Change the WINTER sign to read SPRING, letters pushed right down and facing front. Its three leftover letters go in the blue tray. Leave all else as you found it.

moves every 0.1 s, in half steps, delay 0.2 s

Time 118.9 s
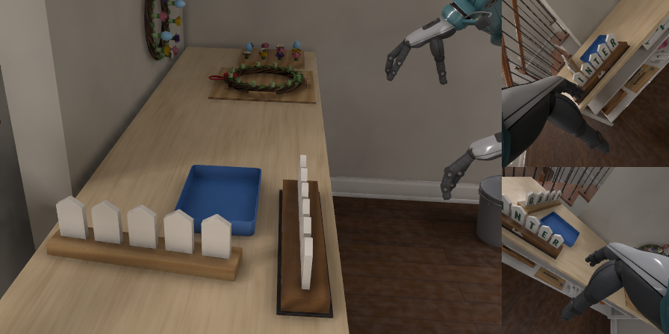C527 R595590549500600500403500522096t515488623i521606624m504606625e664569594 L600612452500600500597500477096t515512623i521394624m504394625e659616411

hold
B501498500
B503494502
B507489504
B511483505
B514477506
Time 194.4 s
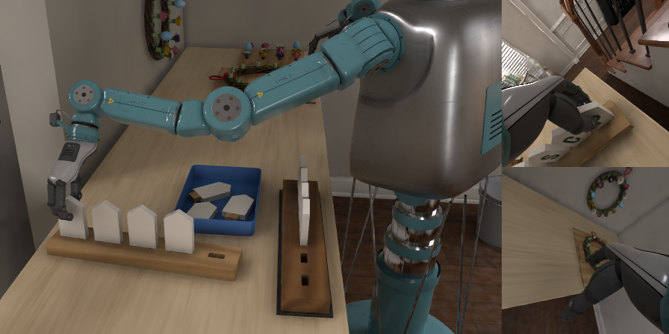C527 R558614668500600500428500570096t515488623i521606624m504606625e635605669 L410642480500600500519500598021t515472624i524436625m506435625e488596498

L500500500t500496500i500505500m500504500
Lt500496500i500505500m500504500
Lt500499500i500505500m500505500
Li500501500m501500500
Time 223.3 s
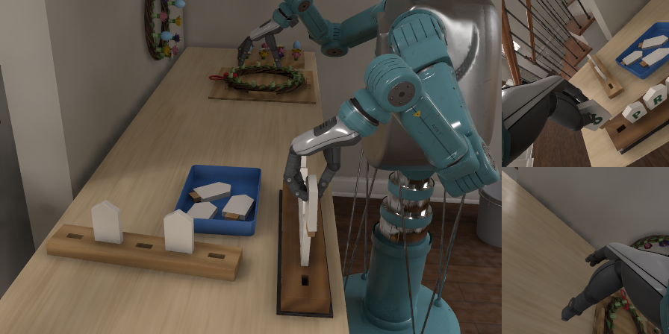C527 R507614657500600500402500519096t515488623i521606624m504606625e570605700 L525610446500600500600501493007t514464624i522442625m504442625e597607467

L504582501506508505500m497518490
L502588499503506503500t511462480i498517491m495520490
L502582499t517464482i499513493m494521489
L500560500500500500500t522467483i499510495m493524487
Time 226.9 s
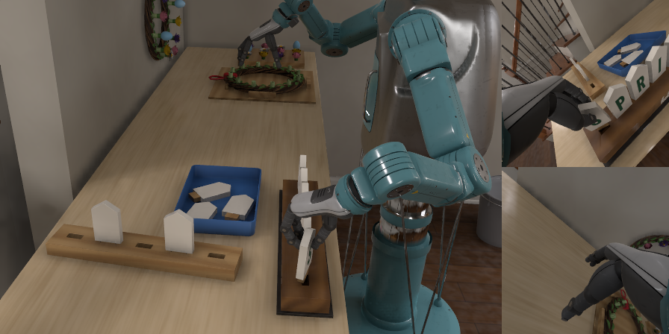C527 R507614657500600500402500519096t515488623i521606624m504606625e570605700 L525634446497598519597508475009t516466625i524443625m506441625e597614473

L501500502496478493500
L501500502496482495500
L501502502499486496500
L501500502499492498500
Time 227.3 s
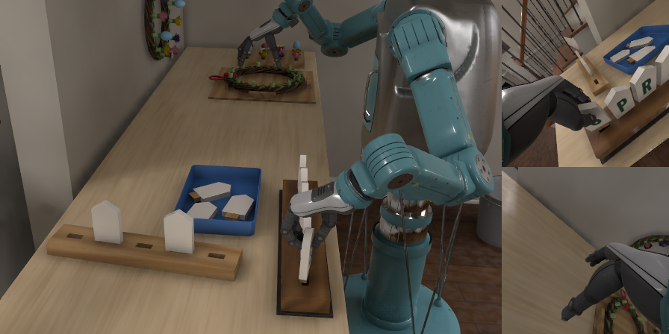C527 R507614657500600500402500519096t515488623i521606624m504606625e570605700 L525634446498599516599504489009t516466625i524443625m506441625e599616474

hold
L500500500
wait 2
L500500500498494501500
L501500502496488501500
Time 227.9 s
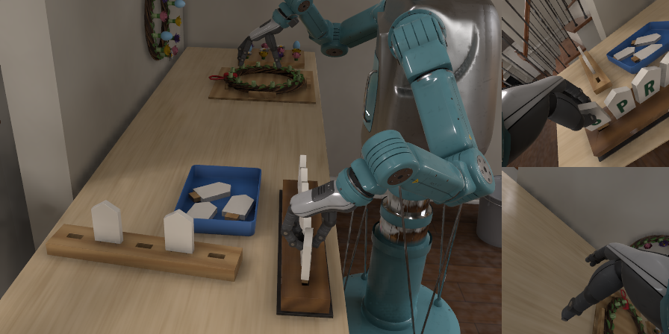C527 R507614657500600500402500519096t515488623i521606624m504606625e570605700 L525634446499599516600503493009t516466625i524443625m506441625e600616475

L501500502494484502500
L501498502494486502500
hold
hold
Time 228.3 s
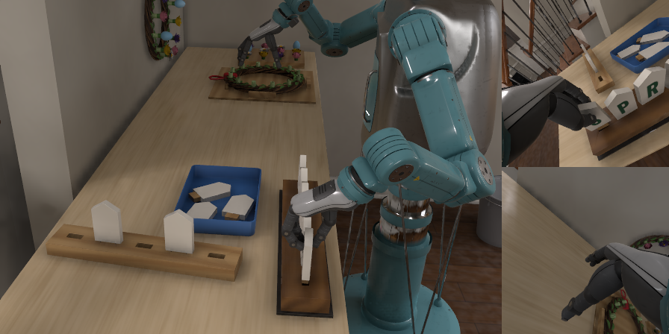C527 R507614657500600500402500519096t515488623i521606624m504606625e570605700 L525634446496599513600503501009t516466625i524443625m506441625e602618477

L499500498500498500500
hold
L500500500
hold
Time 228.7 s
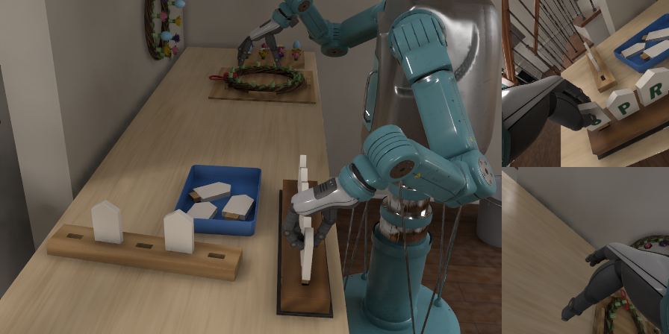C527 R507614657500600500402500519096t515488623i521606624m504606625e570605700 L525634446496599512600504503009t516466625i524443625m506441625e602618477

L500502500
L500506500
L500508500
L500508500
L500510500
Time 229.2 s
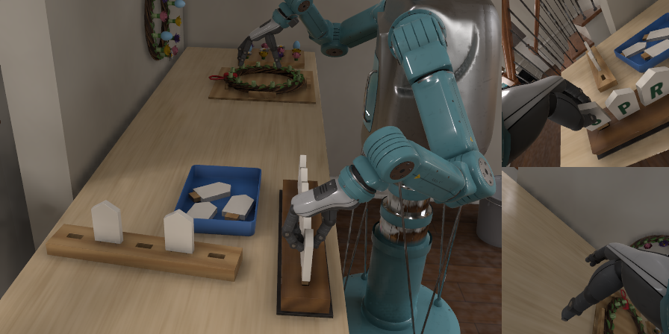C527 R507614657500600500402500519096t515488623i521606624m504606625e570605700 L525635446496599512600504504009t516466625i524443625m506441625e602619478

L500508500
hold
hold
L500508500t500480493i497510496m500509496
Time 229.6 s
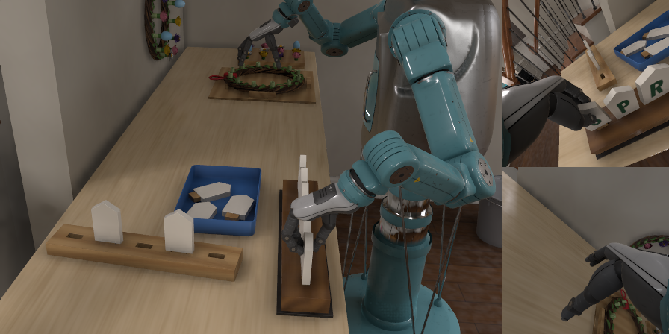C527 R507614657500600500402500519096t515488623i521606624m504606625e570605700 L525636446496599512600504504009t516466625i524443625m506441625e602619478

L500516500t502468485i496517492m499515492
L500522500t504459478i496521489m499520489
L500520500t504459477
L500520500i497522489m500520489
L499526498
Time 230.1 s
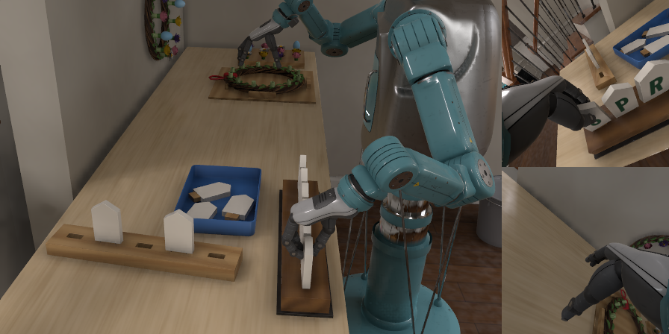C527 R507614657500600500402500519096t515488623i521606624m504606625e570605700 L525639446496599512600504503007t515465624i522443625m505442624e603620479

L499526498
L502526499t506459477i496520491
L502526499
hold
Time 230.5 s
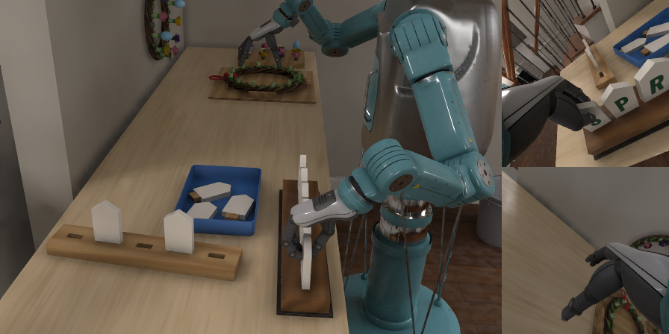C527 R507614657500600500402500519096t515488623i521606624m504606625e570605700 L525640446495599511600505503007t516465624i524443625m506442624e603620480

hold
L502518499t502477491i498511496m499510495
L502510499t499500500i500501500m500501500
L500506500t500501500i500499500m500499500
L500502500t500501500i500498500m500499500
L500498500t500500499i500498500m500498500
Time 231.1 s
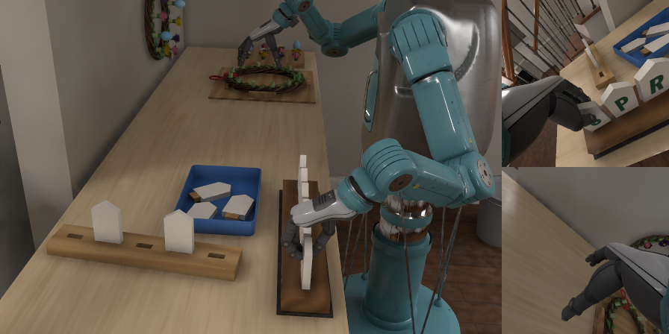C527 R507614657500600500402500519096t515488623i521606624m504606625e570605700 L525640446496599512600504503011t515468625i525442625m506441625e603620479

L500496500t500501500i500497500m500498500
L500494500t500508500i500492500m500491500
L500488500t500513500i499487500m500486500
L500476500t500510500m500490500
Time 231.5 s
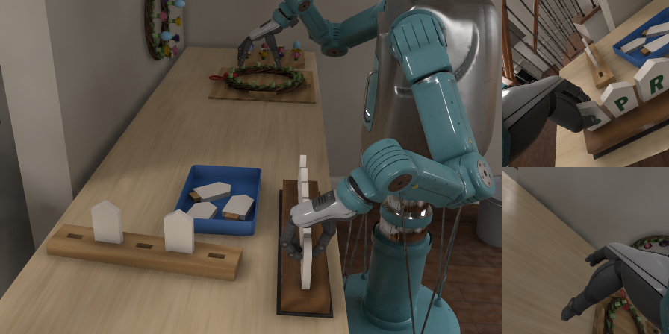C527 R507614657500600500402500519096t515488623i521606624m504606625e570605700 L525639446496599512600504504018t515470624i525438625m506437625e603620479

L500462500t500505500
L502442499497500499500
L504424501497502499500
L513406500493508498500m500500501
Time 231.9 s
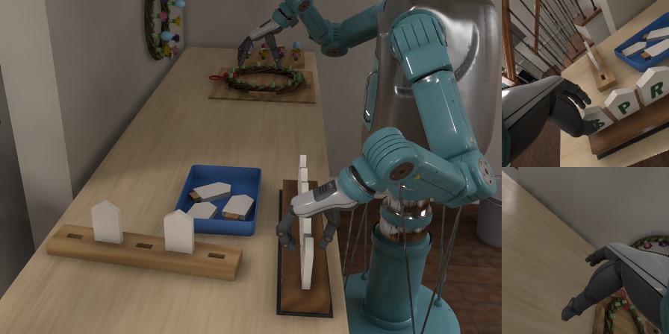C527 R507614657500600500402500519096t515488623i521606624m504606625e570605700 L525632446496599511600504504038t515480624i524427625m506427625e602617476

L523396499488512495500
L525402499488512495500e506442458
L521416500489512497500e517434461
L515436502491510497500e520442471
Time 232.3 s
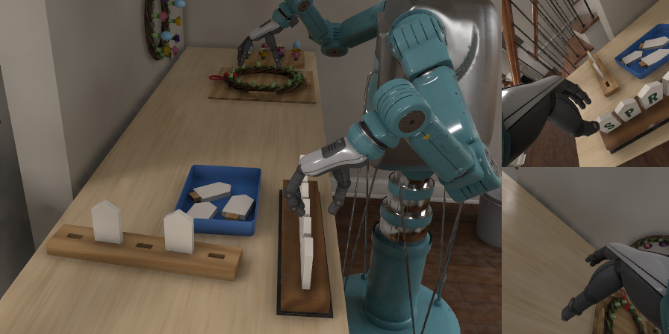C527 R507614657500600500402500519096t515488623i521606624m504606625e570605700 L529612446499600505600502497038t515480624i524427625m506427626e601608469

L511454501495506497500e509462481
L506478500497502499500
hold
L500500500
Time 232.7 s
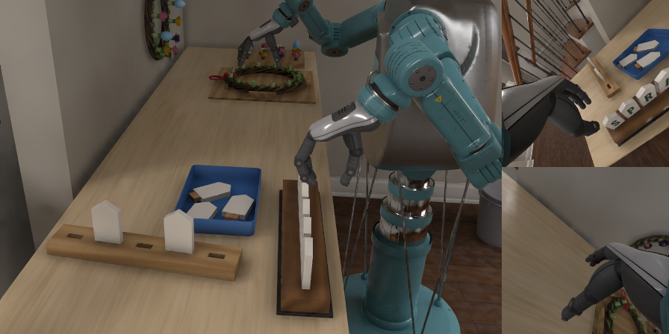C527 R507614657500600500402500519096t515488623i521606624m504606625e570605700 L532601446500600500600500492038t515480624i524427625m506427626e603600464

hold
hold
hold
hold
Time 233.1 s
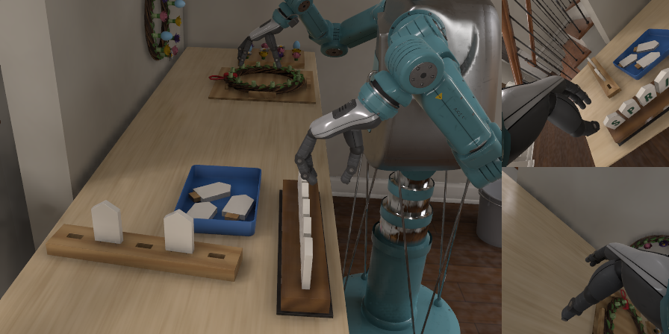C527 R507614657500600500402500519096t515488623i521606624m504606625e570605700 L532601446500600500600500492038t515480624i524427625m506427626e603600464

hold
hold
hold
hold
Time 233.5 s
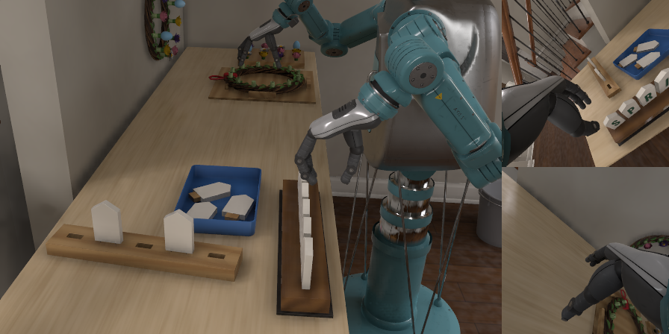C527 R507614657500600500402500519096t515488623i521606624m504606625e570605700 L532601446500600500600500492038t515480624i524427625m506427626e603600464

done
